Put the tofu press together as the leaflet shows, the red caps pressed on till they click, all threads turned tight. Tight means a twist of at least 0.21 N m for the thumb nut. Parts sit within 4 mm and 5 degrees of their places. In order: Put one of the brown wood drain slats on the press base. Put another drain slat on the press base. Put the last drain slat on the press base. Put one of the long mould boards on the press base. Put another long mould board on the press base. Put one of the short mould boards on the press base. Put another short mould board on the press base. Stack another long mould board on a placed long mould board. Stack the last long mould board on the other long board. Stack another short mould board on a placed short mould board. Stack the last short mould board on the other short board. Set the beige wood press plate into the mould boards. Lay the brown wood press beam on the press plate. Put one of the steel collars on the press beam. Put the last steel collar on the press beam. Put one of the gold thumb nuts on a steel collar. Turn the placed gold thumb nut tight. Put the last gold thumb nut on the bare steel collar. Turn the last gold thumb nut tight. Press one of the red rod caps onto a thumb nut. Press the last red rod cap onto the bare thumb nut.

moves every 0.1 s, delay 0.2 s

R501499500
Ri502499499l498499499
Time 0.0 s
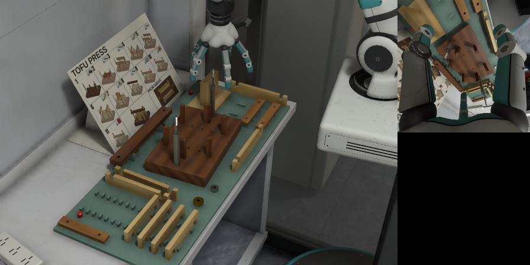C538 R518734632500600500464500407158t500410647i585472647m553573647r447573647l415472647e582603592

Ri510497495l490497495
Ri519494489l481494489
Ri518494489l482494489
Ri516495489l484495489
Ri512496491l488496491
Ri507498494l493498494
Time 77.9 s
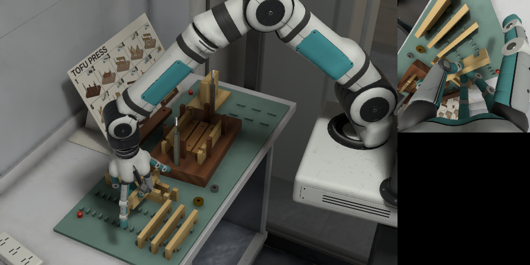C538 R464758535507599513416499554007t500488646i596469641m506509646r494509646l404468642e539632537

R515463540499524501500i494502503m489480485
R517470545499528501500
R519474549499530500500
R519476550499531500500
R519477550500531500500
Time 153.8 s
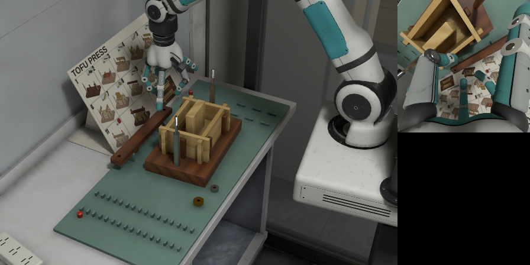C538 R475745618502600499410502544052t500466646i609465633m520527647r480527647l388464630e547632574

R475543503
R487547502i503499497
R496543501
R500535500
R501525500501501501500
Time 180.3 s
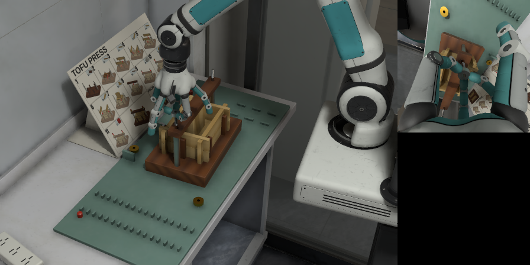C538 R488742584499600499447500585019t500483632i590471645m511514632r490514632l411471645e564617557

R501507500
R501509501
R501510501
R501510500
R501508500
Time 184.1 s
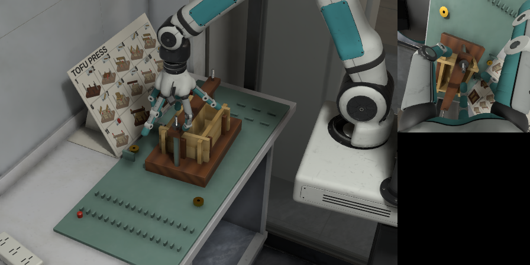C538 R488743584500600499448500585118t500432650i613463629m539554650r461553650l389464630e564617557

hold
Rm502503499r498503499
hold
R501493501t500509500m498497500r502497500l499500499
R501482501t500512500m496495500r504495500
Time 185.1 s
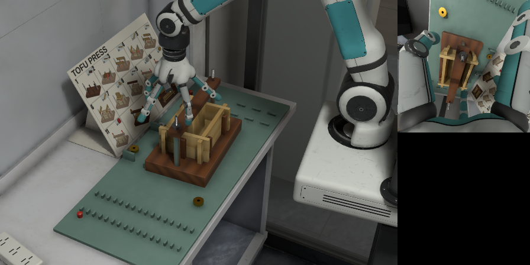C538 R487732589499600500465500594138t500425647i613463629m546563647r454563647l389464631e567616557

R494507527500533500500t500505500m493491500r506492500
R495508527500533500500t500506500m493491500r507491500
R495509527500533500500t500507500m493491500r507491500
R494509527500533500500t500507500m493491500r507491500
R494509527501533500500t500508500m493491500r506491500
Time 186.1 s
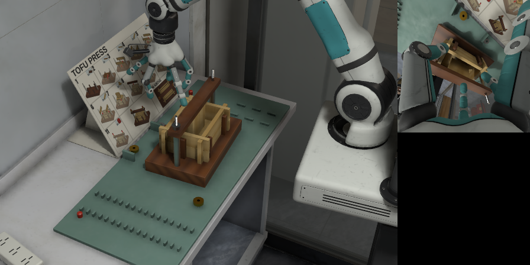C538 R479740619500600499579501561082t500445647i613463629m527537647r473538647l388464630e554627573

R494510527500532500500t500511500m493490500r507490500
R494514527500533500500t500512500m493490500r507490500
R494523527501533500500t500511500m496495500r504495500
R495533524501529501500t500511500m497496499r504495499
R497542519501523501500t500511500
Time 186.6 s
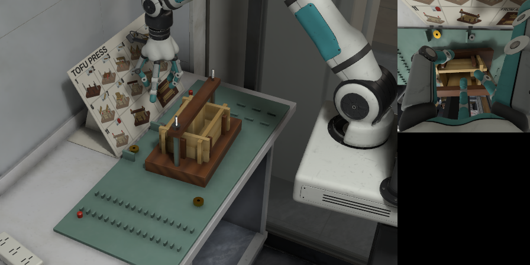C538 R475747634501600499600499502048t500461647i613463629m517523647r483523647l388463630e547637583

R498548512501516500500t500502499m498497499r502497499
R499550507501509500500t500503498i499500501m497495498r504495498l501500500
R500547503500504501500t500503500i500500499m500499500r501500500l499500499
R501540501
R501531499m501502501r499502501
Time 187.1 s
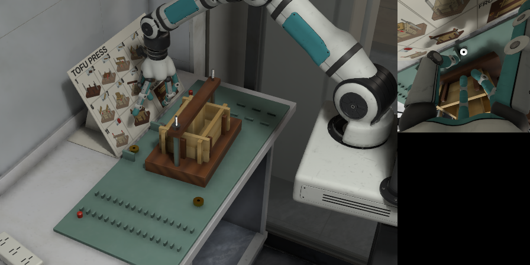C538 R473772642501600500595499470033t500471646i613463629m513518646r487518646l390464631e539653591

R501521499t500501500i502499498m499500500r500499500
R501512500t500502500i502499498m500501500r499500500l497499497
R501505500
Rt500501500i504499496
hold
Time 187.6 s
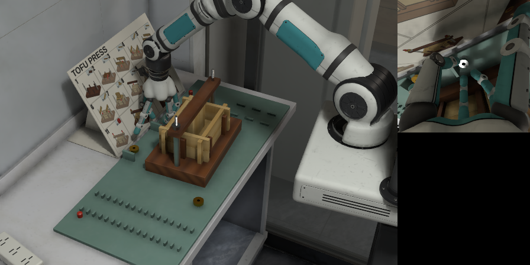C538 R474786642500600500595500469032t500475647i610464632m514519646r486519646l389464631e536659593

hold
hold
hold
R501498499
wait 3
R501507499
R501515499
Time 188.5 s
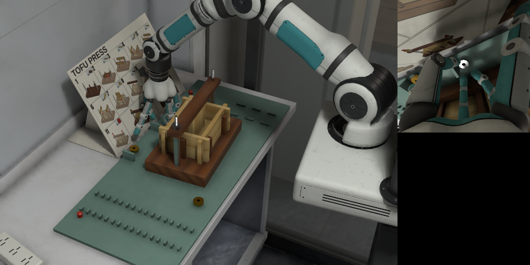C538 R473785642500600500595500469033t500476647i610464631m514520646r486520646l389464631e536659593

R501516499
R501512499
R501506499i502499498
R501503499500500500500i502498498
Rr500502501
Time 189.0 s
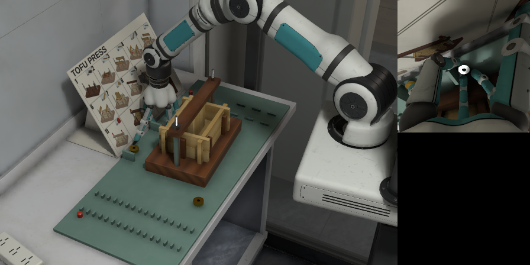C538 R473792642500600500595500469032t500476647i612465631m514520646r486518646l389464631e535663594

Ri502498498
Ri502498497
Rt500502500i500499499m499498500r501499500
Rt500504500m498496500r503497500
hold
Rt500505500i502499498m497496500r503496500
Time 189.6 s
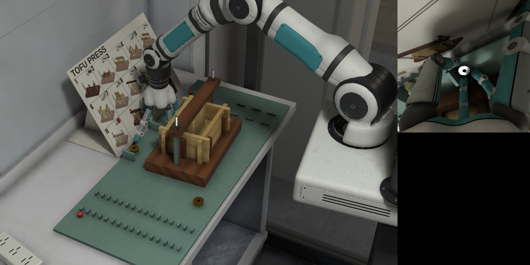C538 R473792642500600500595500469031t500476647i611464631m514520646r486519646l389464631e535663594

Rt500505500m497496500r503496500
Rt500505500r503496500
Rt500506500m497496500r504495500
Rt500501499m500500499r504495499
Rt500500499m500500499r504494499
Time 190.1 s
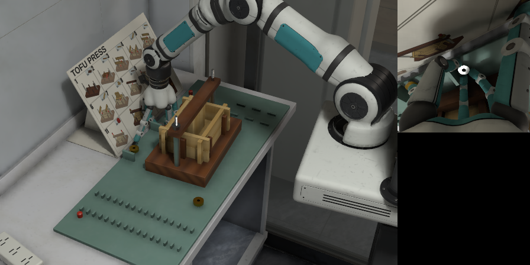C538 R473791641500600500595500469022t500481647i610464631m511515647r488516647l389464631e535663594

Rr505493499
Rt500504498m498497499r502497498l499500499
Rt500508497i501500499m496495498r504495497l500500499
Rt500512495i497501502m494492496r506492494l503501503
Rt500511495i494502505m494491495r507490494l506502505
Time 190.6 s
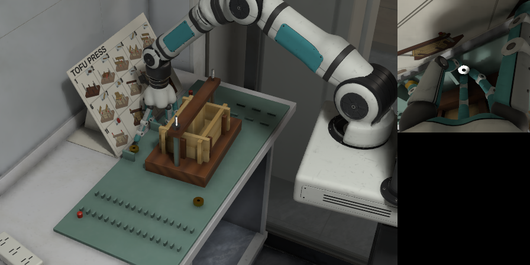C538 R474791641500600499595499469021t500482647i611464631m511515647r489515648l389464631e535663594

Ri494502505l506502505
Ri496501503r507491495l506502505
R501501501i498501502l505502504
R501499501i498500501
R501497501
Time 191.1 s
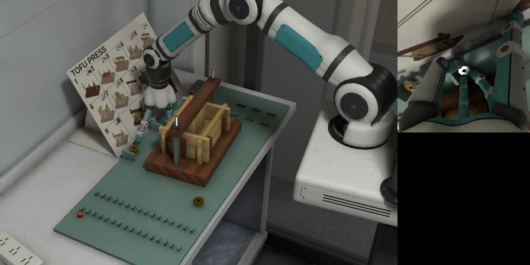C538 R474792641500600499595499469019t500484647i601467639m510515647r489515647l397467638e535663594

R501494501
R501493500i497501502
hold
hold
hold
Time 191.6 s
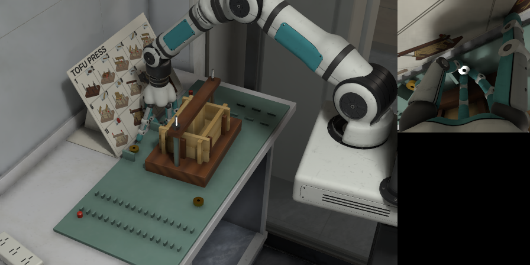C538 R474790642500600500595500469019t500483647i599468641m511515647r490514647l400468640e535661594

R501487500
R501473500
R502458500
R505448500
R511443500500499500500
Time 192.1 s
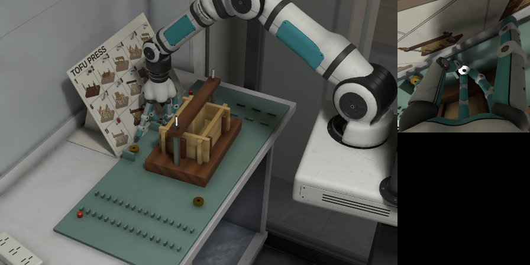C538 R474782642500600500595500469019t500483647i597469642m511515647r490514647l400468640e538655592

R517444501500498500500
R524447502500497499500i499500500r507493495l501500500
R531450502500496499500
R539455502499494500500
R545461502499494500500i497501501l504501502
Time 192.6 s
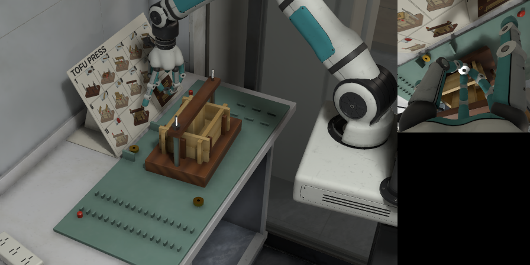C538 R482753642500600501596500473019t500483647i596469642m511515647r490514647l401468640e551635585

R547466502500494499500i496501502l506502503
R547472502500494499500
R542484502500494499500i496501502m493491494l505502503
R535495502500495499500l505502502
R521506502
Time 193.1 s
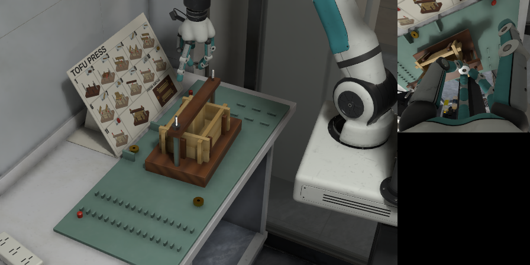C538 R507734643499600501599501484019t500483647i592470644m511515647r490514647l406470643e569621577

R508512501
R502509499
R500502499
hold
R501499500
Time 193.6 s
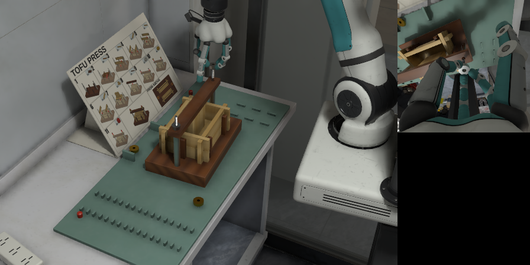C538 R514737644500600500599500487019t500483647i590471645m511515647r490514647l411471645e570621578

hold
hold
R501500499
R501501498
R500503499
R500504500
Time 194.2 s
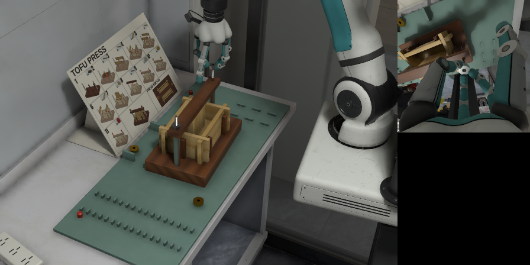C538 R514738643500600501599500487019t500483647i590471645m511515647r490514647l411471645e570621578

R501505500
R502507499
R501509499
R501510500
R501510500
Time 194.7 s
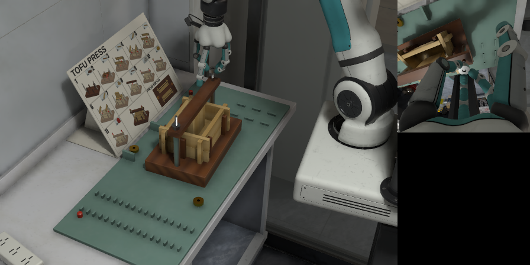C538 R514742643500600500599500487019t500483647i590471645m511515647r490514647l411471645e569622579

R501509500
R501507499
R501505499
R501504499
R501505500
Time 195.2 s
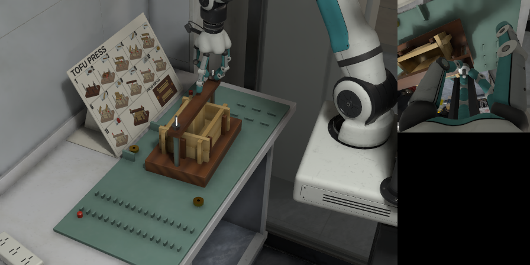C538 R514747644500600500599500487019t500483647i590471645m511515647r490514647l411471645e567624581

R501505500
hold
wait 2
Rt501507496m495494496r505495497
Rt500502499m498498499r502498499
Rt500499500m500501500r500501500
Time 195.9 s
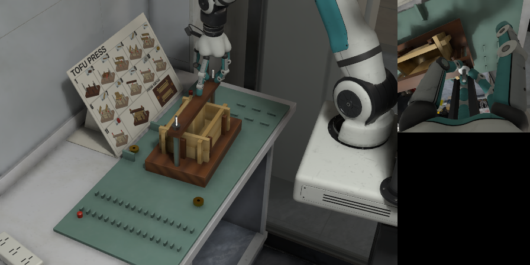C538 R514749644500600501599500487019t500483647i590471645m511515647r490514647l411471645e567624582

hold
Rm501501500r499501500
Rt500500499r499501500
Rt500497500i503499499m502502500r498503500l497499499
R501498499t500493499i510497495m504505499r495506499l490497495
R501487498500499500500t500492500i513496492m504506500r494507500l487495493
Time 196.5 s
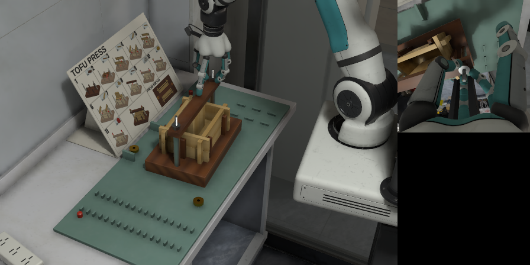C538 R514748644500600501599500487023t500481647i590470645m512517647r489516647l411471645e567624582

R503476495500496500500i512496492m503504500r496505500l487495492
R510473483500485500500i510497492r498502500l488496491
R517478469500473500500i511497491l489497491
R520488462500467500500
R520498461500466499500i506498495l495498496
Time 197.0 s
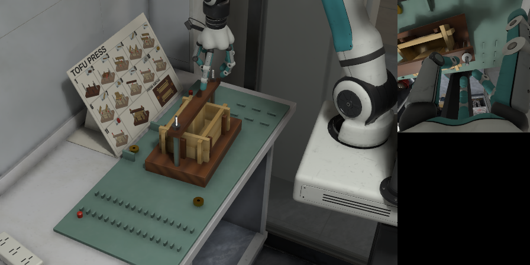C538 R518739636500600501600500510038t500473647i607465634m516522647r484522647l393465634e573618573

R520504461499465499500
R520505461499465500500l499499499
R518505461499466500500
R515505461499466500500
R511506462499465500500
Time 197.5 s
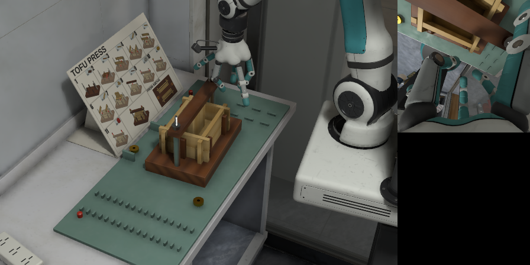C538 R528740614500600501572500569038t500473647i613463629m516522647r484522647l388463630e583612559

R507506463500465500500
R502505463500465500500
R498505464499466499500
R493506465499466499500
R488506465499465500500
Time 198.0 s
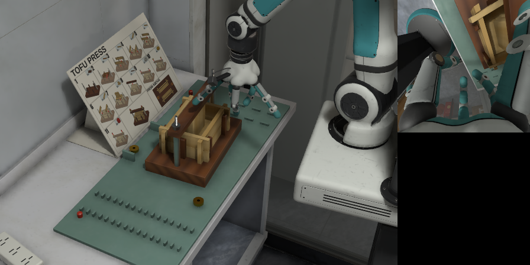C538 R530743593500600501514499599038t500473647i613463629m516522647r484522647l388463629e589610551

R484506465499465500500
R480505466499466500500
R476505467499466501500
R473506467499466501500
R472508467499466500500
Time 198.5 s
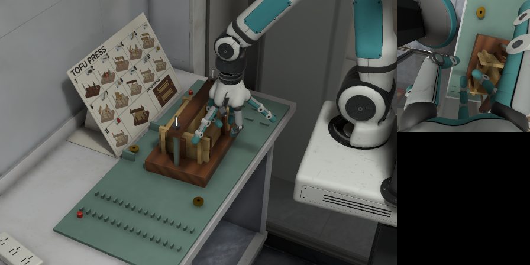C538 R520747574500600501449499586038t500473647i613463629m516522647r484522647l388463629e585610549

R472512468499466500500
R474525471499468500500
R478539474499472501500
R484550482499481501500
R491553490499489501500
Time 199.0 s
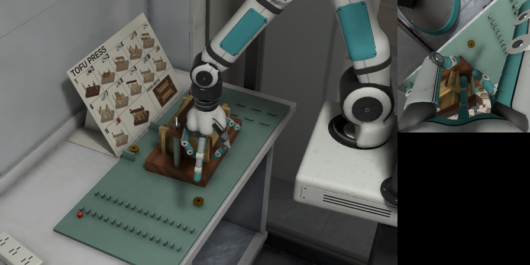C538 R506759557501600501409500540038t500473647i613463629m516522647r484522647l387463629e567615548

R497549496
R500541500500499501500
R501529501
R501519501
R501509501
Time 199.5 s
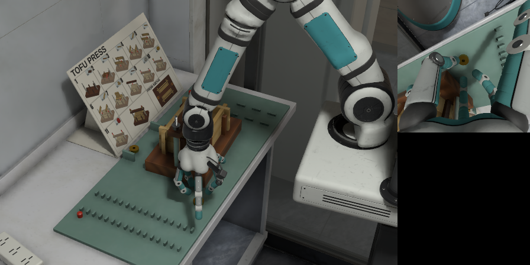C538 R503783554501600500405500530038t500473647i613463629m516522647r484522647l387463629e545628550

R501502501
hold
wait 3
R501500501
hold
hold
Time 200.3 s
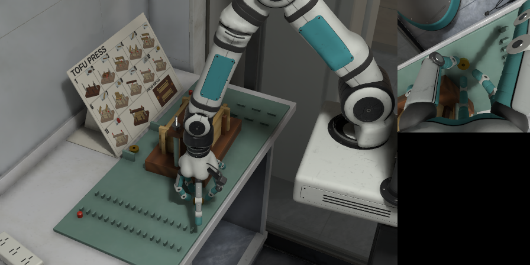C538 R503785554500600500405500531038t500473647i613463629m516522647r484522647l387463629e543629550

hold
R502506501
R502512501
R501514501
R501511501
R501506500
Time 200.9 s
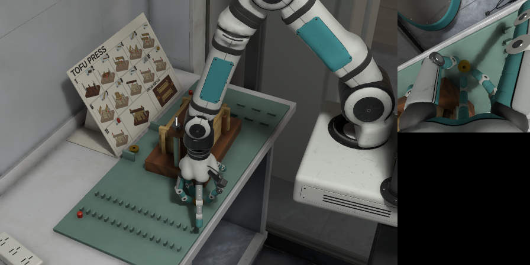C538 R503789555500600500405500531038t500473647i613463629m516522647r484522647l387463629e539632550

hold
hold
Rt500502500m499499500r501499500
Rt500505500m497496500r503496500
hold
Rt500506500m497496500r503496500
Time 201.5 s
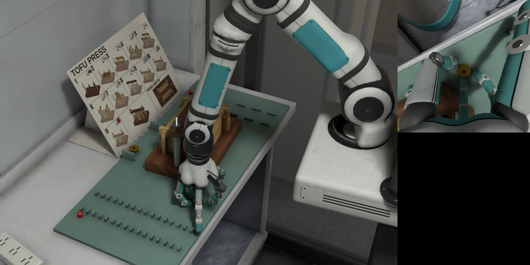C538 R503792554500600500405500531036t500474647i613463629m515521647r485521647l387463629e538634551

Rt500506500m497496500r503496500
Rt500506500m497496500r503496500
Rt500503499m499499500r501499500
Rt500506496i498501501m497496497r503496497l501501501
Rt500511493i494502505m494492494r506493494l505502505
Rt500514492i494502505m492490493r507490493l506502505
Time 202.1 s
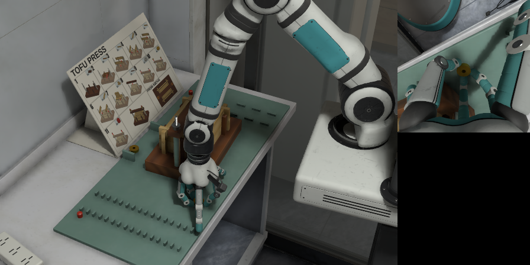C538 R503791554500600500405500531026t500479648i613463629m512517648r487517648l388463629e538633551

Ri494502505m493490494l506502505
Ri494502505r506491495l506502505
R501497501i494502505l506502505
R501487501i494502504l506502504
R501474501i494502504l506502504
